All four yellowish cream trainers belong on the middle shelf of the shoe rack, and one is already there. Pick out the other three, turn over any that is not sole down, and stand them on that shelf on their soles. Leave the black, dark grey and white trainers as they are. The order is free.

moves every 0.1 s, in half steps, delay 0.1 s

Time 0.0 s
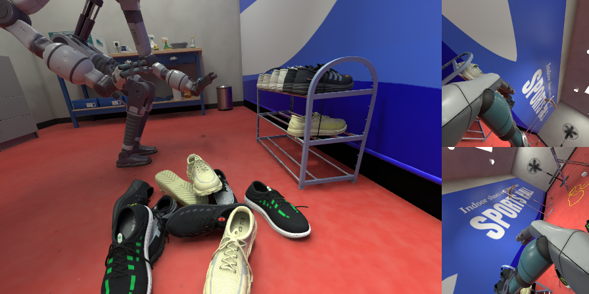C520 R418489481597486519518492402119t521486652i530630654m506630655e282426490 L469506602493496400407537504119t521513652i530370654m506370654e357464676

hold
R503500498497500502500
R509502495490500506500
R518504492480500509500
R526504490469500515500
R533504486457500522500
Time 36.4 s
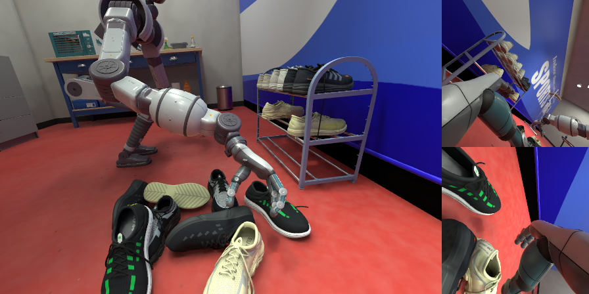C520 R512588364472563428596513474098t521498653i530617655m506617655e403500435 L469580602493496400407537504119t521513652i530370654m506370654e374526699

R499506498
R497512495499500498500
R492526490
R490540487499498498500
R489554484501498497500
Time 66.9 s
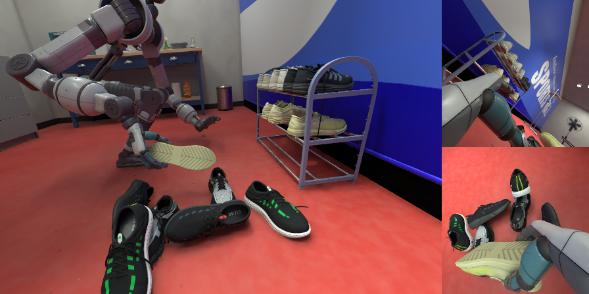C520 R436574445569558543482572433072t521512653i530608655m505599654e301483470 L469580602493496400407537505119t521513652i530370654m506370654e374526699

R551482538538504490500
R551484538539504492500
R551488538540504494500
R551492538539504492500
R551494538539504492500
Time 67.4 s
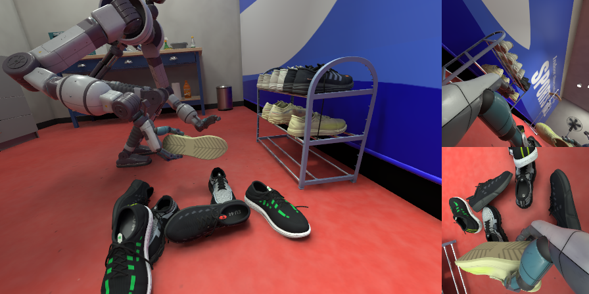C520 R449569456574536556484591463072t521512653i530609655m505599654e309486462 L469580602493496400407537505119t521513652i530370654m506370654e374526699

R552494535537504493500
R554496536538504495500
R553498537540506494500
R554498539539506492500
R554500539537504493500
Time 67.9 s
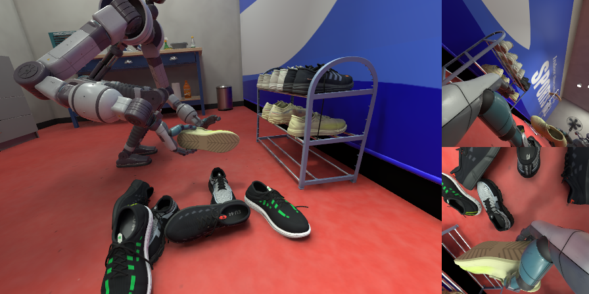C520 R463567467579511561488599497072t522512653i530609655m505599654e319498462 L469580602493496400407537505119t521513652i530370654m506370654e374526699

R555502541537504493500
R555500541537504493500
R553500542537504493500
R553502542537502493500
R552504544537502493500
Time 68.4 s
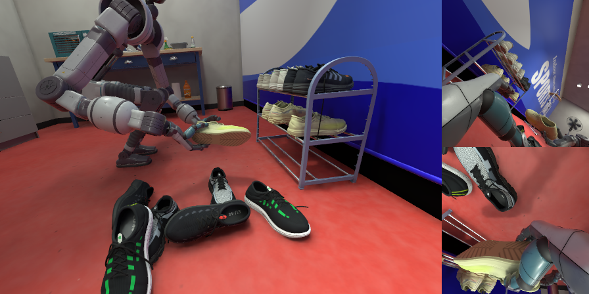C520 R478566477581486557494595532072t522512653i530609655m505600654e331512468 L469580602493496400407537505119t521513652i530370654m506370654e374526699

R553502546537504493500
R553500546537504493500
R554500548537504493500
R553500550536504491500
R552500551536504491500
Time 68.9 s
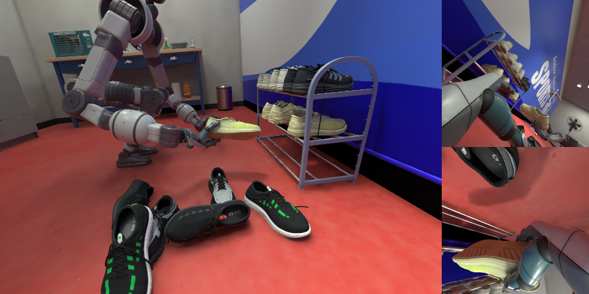C520 R492566489581463545501578562072t522512653i530609655m505600654e344527480 L469580602493496400407537505119t521513652i530370654m506370654e374526699

R553500553536504491500
R553498553536504491500
R550496557536504491500
R549494560536506491500e550532557
R546494557534506490500e543524545
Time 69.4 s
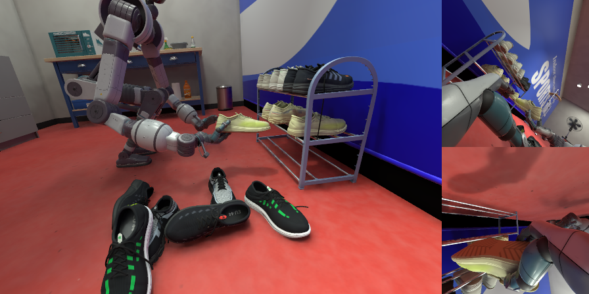C520 R505565503579445526509553584072t522512653i530609655m505600654e358537496 L469580602493496400407537505119t521513652i530370654m506370654e374526699

R539496549527504492500
R530496538519502494500
R520496528514502497500
R511496515508502498500
hold
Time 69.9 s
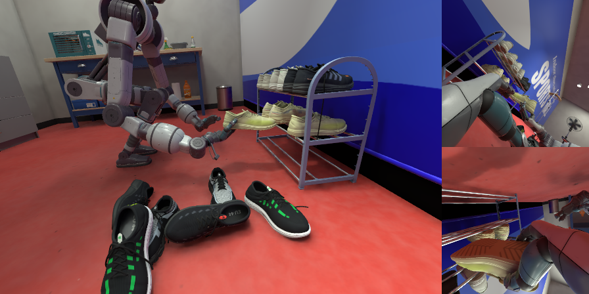C520 R513564512577437511514534593072t522512653i530609655m505600654e365541505 L469580602493496400407537505119t521513652i530370654m506370654e374526699

hold
hold
hold
R510494497499498498500t500530495i499481499m501490498
R520490496499496498500
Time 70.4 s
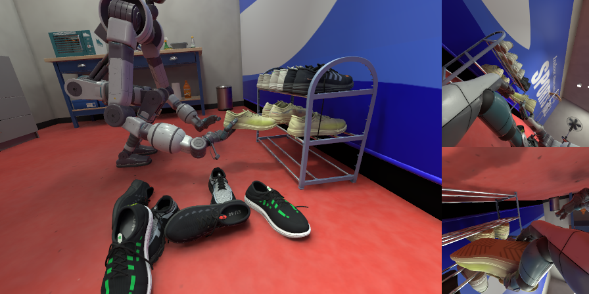C520 R514564512577437511514534593071t522512653i530609655m506600654e365541504 L469580602493496400407537505119t521513652i530370654m506370654e374526699

R539484492496494497500
R554484490495492498500
R575486486497490499500
R587492484498488501500
R594496480497486499500
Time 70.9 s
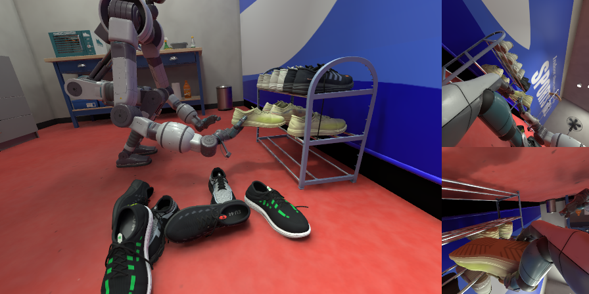C520 R527561510575437517508535593071t522513653i530609654m506600655e376542499 L469580602493496400407537505119t521513652i530370654m506370654e374526699

R595498477497488499500
R594500480500488500500
R591500483500488500500
R586500486498486501500
R580502492498486501500
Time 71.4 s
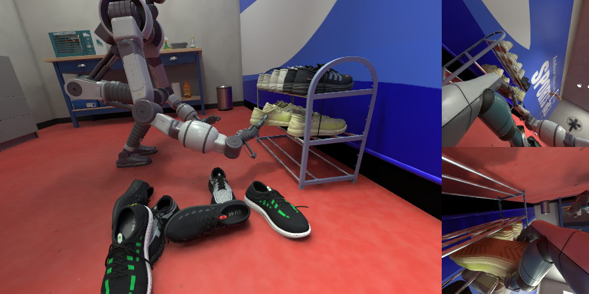C520 R553561505572436528496536593071t522513653i530609654m506600655e413537490 L469580602493496400407537505119t521513652i530370654m506370654e374526699

R566506495498488501500
R552512499500492500500
R534520499500496500500
R522524499500498500500
R512528500
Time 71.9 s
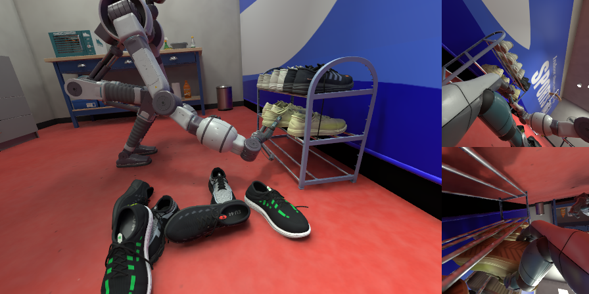C520 R565566505570436533489536593071t522513653i530609654m506600655e436529490 L469580602493496400407537505119t521513652i530370654m506370654e374526699

R510524501
R506518503498500501500
R504518503
hold
L500502500
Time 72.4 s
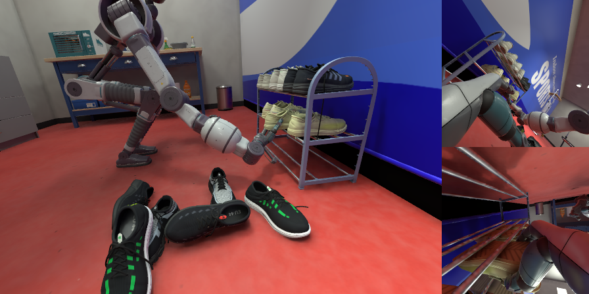C520 R566568505569436532489535593072t520511653i528608655m505599654e442526491 L469579602493496400407538505119t521513652i530370654m506370654e374526699

hold
hold
R498518501t501516499i501491500m501495499
Rt500501500i500499500m500499500
R497516502t500499500i500501500m500501500
R497510502
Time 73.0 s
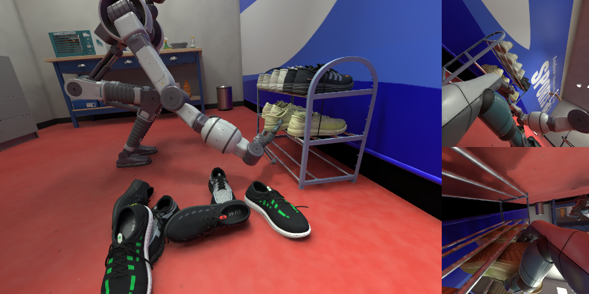C520 R566570505570436532489535593077t519507653i528608655m505599654e443526491 L469580602493496400407537505119t521513652i530370654m506370654e374526699

R496506500t500502500i500501500m500502500
R495506498i500502500
R487510498499500503500t500499500i500505500m500505500
R478512494t501496501i501510500m501512500
R455522486t502492500i501510500m501517499
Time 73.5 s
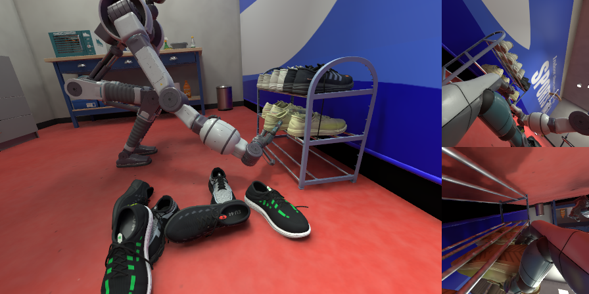C520 R564571504571437533489536593086t520504653i528615655m505607655e439528491 L469580602493496400407537505119t521513652i530370654m506370654e374526699

R435528479t502491500i501510500m501515499
R424534474t501491500i501508500m500510500
R426526470498500501500t500492501m500508501
R440502462496500509500t500493500i501504499m500506501e411514463
R454476455491500517500m500504500
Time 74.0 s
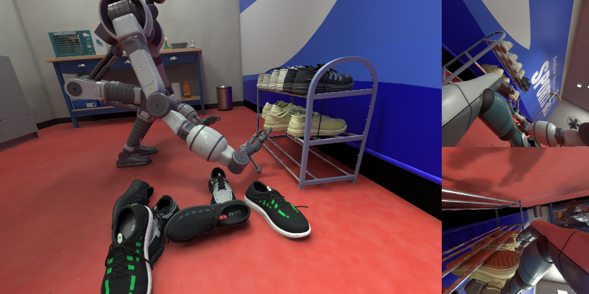C520 R547577497573440534488537592116t521490653i530628654m506626655e421533485 L469580602493496400407537505119t521513652i530370654m506370654e374526699

R474450448489500522500
R489438447489500525500
R509446458489500522500
R525462475493500516500i500499501
R541482491i500498501
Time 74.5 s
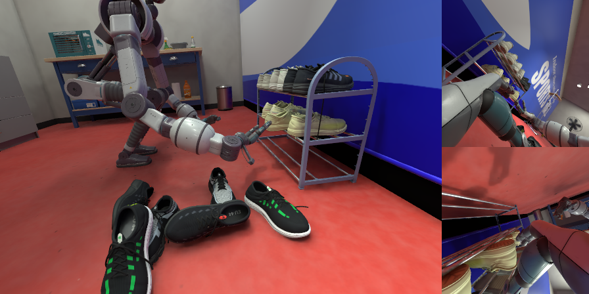C520 R545566487582457538480542589119t521489653i530630654m506628655e405530472 L469579602493496400407537504119t521513652i530370654m506370654e374526699

R551494501 L500500500
R558500505
R558498506
R556498506
R551500506 L500500500
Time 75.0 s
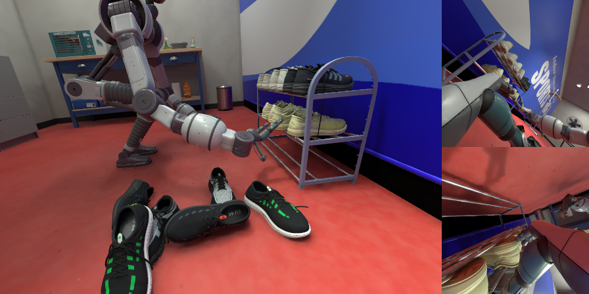C520 R559565487582459539480542588119t521489653i530628654m506628655e418528472 L469580602493496400407537505119t521513652i530370654m506370654e374526699

R539500504
R524500505i500499500
R500500500
R478496498
R453492494
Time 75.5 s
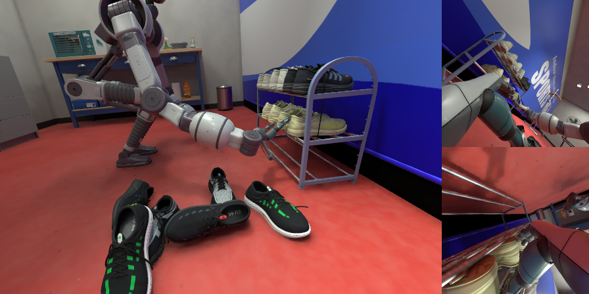C520 R564564487583459539480542588118t521489653i530627654m506628655e427526474 L469580602493496400407537505119t521513652i530370654m506370654e374526699

R433490494
R419490490
R416488489
R417488491e410500474
R424488492e419496479
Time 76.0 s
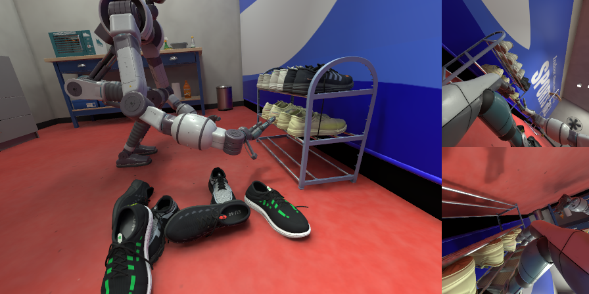C520 R544561486583460538480542588118t521489653i530627654m506628655e401529468 L469580602493496400407537505119t521513652i530370654m506370654e374526699

R441492492
R461496496
R481498499
hold
hold
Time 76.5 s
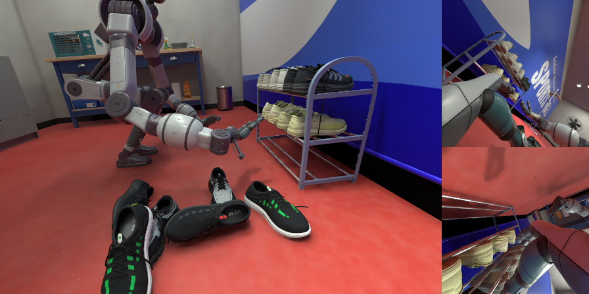C520 R535560484583459538480542588118t521489653i530627654m506628655e392528466 L469580602493496400407537505119t521513652i530370654m506370654e374526699

hold
hold
hold
hold
hold
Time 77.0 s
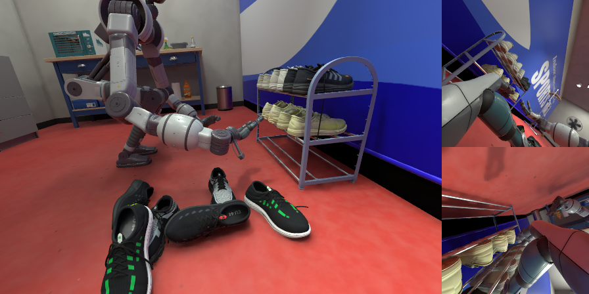C520 R535560484583459538480542588118t521489653i530627654m506628655e392529466 L469580602493496400407537505119t521513652i530370654m506370654e374526699

hold
hold
hold
hold
hold
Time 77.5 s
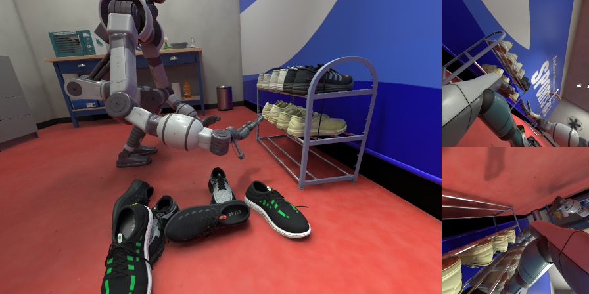C520 R535560484583459538480542588118t521489653i530627654m506628655e392529466 L469580602493496400407537505119t521513652i530370654m506370654e374526699

done
